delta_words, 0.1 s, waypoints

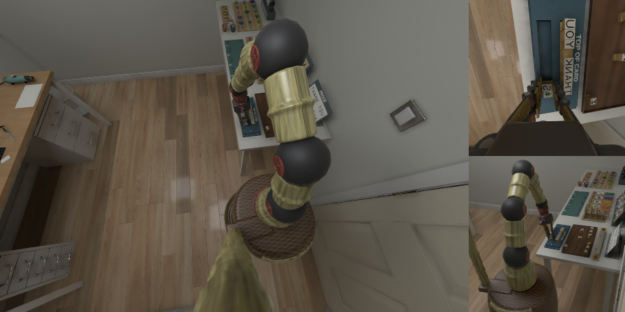R 65 822 567, 16 99 3, 98 -17 13, 21. Base. Camera 869, 0 93 37, 100 0 0

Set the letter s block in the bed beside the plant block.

R right 5 down 6 near 1 tipnear 1 tipleft 8 close 10 B500500501
